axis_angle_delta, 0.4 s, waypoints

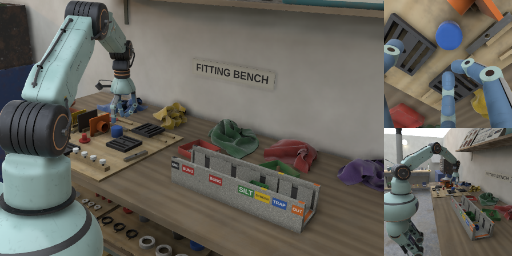R 544 304 100, -1 -1 -100, 98 21 -1, 46, tips 0 -71 146, 12 7 146, -7 5 143. Base. Camera -448 -728 616, 76 54 -37, 59 -81 2

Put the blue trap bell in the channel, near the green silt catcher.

position: 0.6 3.0 -2.3; rotation: 0.18 -0.09 -0.98 2.5; thumb: 0.0 0.0 0.0; index: 0.0 0.0 0.0; middle: 0.0 0.0 0.0
base: 0.0 0.0 0.0
